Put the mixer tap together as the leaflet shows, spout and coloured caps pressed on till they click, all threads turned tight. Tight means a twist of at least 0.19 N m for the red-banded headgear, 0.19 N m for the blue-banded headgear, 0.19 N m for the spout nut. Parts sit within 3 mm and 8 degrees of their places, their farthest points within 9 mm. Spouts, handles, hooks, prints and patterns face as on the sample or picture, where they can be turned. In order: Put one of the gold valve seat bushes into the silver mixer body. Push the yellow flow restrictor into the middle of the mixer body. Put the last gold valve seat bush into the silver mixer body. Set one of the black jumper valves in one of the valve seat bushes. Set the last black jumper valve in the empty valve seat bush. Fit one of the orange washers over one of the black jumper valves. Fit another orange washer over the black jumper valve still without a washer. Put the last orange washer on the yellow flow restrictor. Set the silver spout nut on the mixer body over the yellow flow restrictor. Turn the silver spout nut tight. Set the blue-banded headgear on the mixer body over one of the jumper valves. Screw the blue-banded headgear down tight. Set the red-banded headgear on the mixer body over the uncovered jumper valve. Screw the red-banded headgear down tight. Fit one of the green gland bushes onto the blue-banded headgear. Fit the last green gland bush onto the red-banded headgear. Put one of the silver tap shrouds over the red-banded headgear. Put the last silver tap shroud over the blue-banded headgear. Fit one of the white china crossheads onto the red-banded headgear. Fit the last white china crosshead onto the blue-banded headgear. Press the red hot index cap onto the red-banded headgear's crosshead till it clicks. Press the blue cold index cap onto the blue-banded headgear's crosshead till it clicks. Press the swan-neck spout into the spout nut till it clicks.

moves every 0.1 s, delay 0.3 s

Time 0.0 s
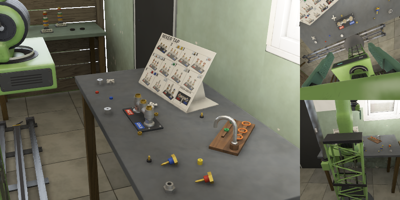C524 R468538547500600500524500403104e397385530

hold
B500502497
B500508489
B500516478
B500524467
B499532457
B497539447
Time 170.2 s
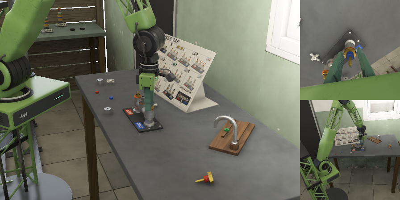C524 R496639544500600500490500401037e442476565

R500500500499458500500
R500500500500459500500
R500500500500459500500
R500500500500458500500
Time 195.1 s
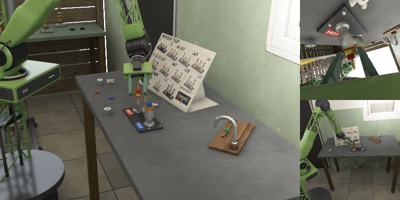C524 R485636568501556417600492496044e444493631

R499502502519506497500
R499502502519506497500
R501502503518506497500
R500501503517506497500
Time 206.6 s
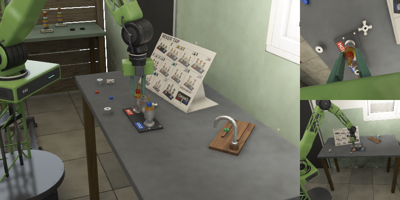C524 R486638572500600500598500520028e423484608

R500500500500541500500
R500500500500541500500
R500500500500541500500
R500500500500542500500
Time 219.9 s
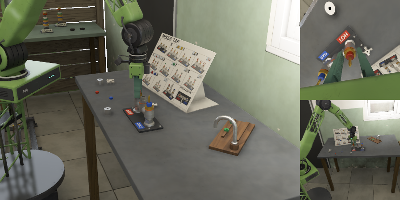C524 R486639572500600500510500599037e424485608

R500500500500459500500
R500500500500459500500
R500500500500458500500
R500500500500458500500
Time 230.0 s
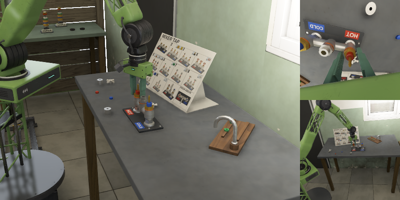C524 R486639572500600500421500561037e424485607

R500499500500459500500
R500500500500459500500
R500500500500458500500
R500500500500458500500
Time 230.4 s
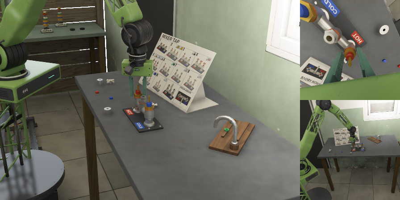C524 R486639572500600500400500503037e424485607

R500500500500458500500
R500500500500458500500
R500500500500458500500
R500500500500461500500
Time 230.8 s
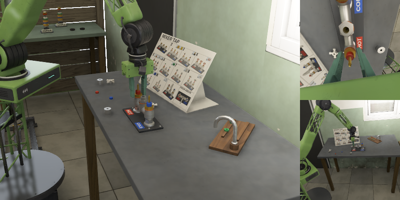C524 R486639572500600500416500445037e424485607

R500500500500467500500
R500500500500477500500
R500500500500489500500
R500500500
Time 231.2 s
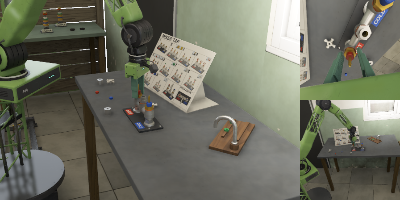C524 R486639572500600500461500408037e424485607

hold
R500500500500500500483
hold
R500500500
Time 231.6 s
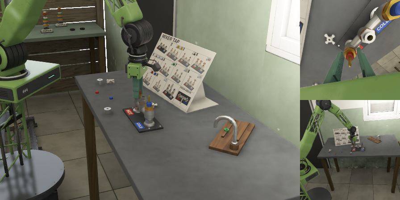C524 R486639572500600500476500403037e424485607

hold
hold
hold
R500500500500507500500
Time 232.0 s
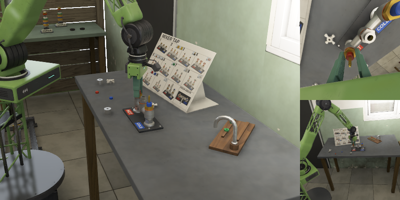C524 R486639572500600500476500403028e424485607

R500500500500519500490
R500500500500529500500
R500500500500532500490
R500500500500526500500
R500500500500514500500
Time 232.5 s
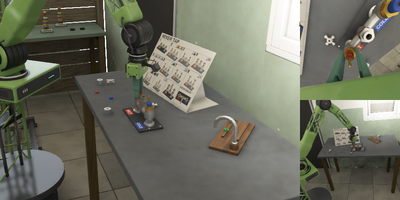C524 R486639572500600500466500406030e424485607

hold
hold
hold
hold
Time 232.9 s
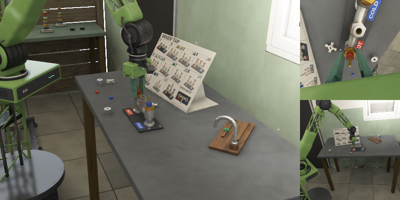C524 R486639572500600500437500422033e424485608

R500500500500501500510
R500500500500501500506
hold
hold
hold
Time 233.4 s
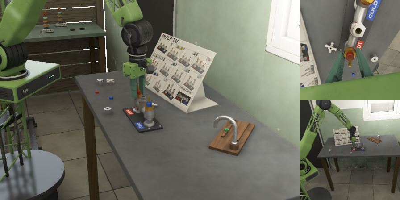C524 R486639572500600500436500423037e424485608

hold
R500495500
R500488500
R500477500
R502470499500499500487
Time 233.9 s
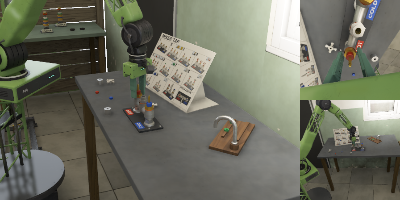C524 R486639572500600500436500423038e424485608

R509471495500496500500
R518478490500493500500
R530492483500489501500
R538503478500485500500
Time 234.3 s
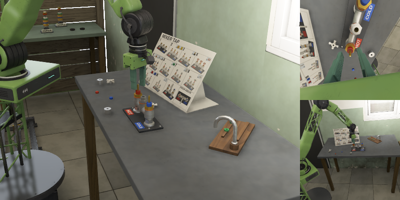C524 R486629572500600500437500422034e419481610

R544510474500483500500
R545510474500482500500
R546511474500482500500
R546512474500482499500
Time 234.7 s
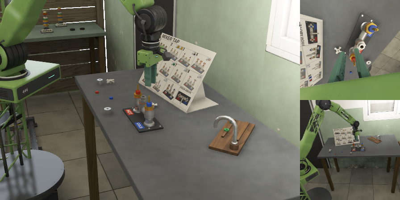C524 R500626564500600500452500412025e423484608

R546511473500482499500
R546511473499482499500
R546512474499482499500
R546511474500482500500
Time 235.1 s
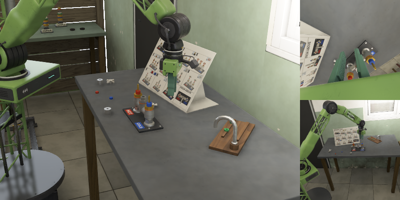C524 R519631553500600500477500403025e437498600

R546511473500483500500
R546512473499483499500
R544511475499483499500
R542511477500483499500
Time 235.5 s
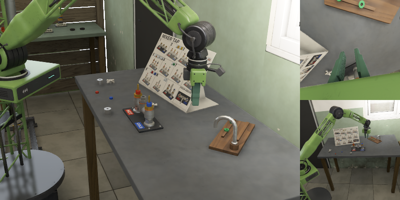C524 R539635542499600501504501400025e450514593

R534512480500486499500
R526513485500490499500
R516513491499494499500
R507513496
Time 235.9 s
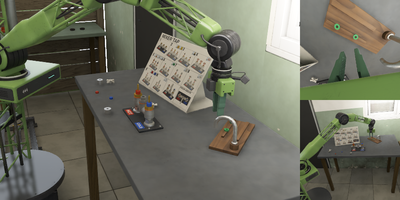C524 R557640532500600500528500404025e462535586

R502508499
R501505499500500500500
R500502500
hold
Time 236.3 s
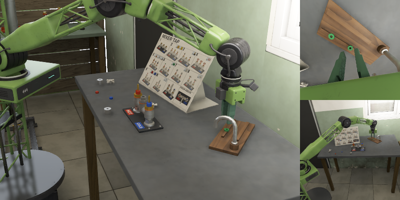C524 R563645528500600500535500407025e467547583

hold
hold
hold
R500506500
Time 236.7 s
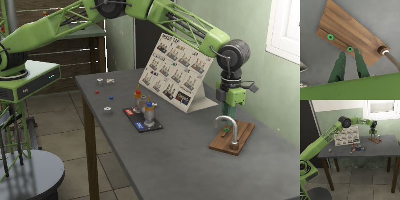C524 R563646528500600500536500407025e467548583

R501512500
R501516500
R500515500
R500511500
R500506500
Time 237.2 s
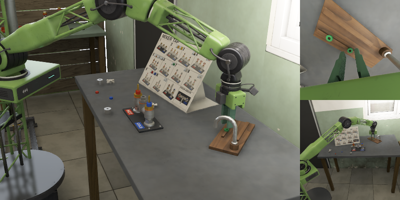C524 R563649528500600500536500407025e468549583

R500502500
hold
R500501500500500500483
R500500500
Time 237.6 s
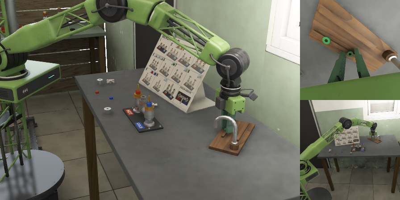C524 R563653528500600500536500407025e469551582

hold
hold
hold
hold
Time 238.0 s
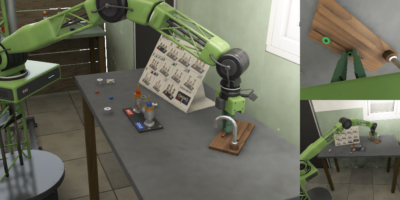C524 R563653528500600500536500407016e469551582

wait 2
R500493500
R498487500
R489481502
R479479505499500500500
R465476509
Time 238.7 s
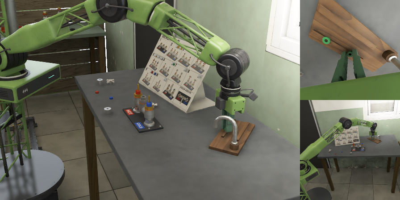C524 R563652528500600500536500407015e468551582

R455478511498500499500
R449480512
R448479513498500500500
R449480512498500500500
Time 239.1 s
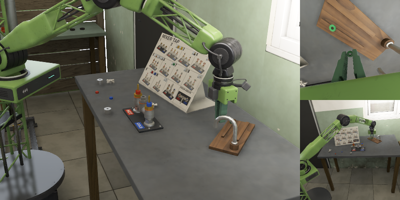C524 R555644530501600499536499407015e462537585

R449479512498500500500
R449479512498500500500
R449479513
R450480512499500500500
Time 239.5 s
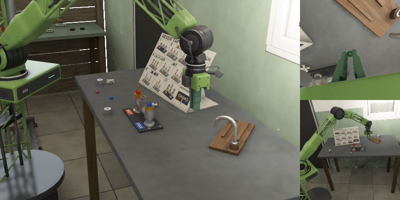C524 R533635535502600495536495407015e447513590

R453482511498500500500
R460486510
R469491508499500500500
R480501504
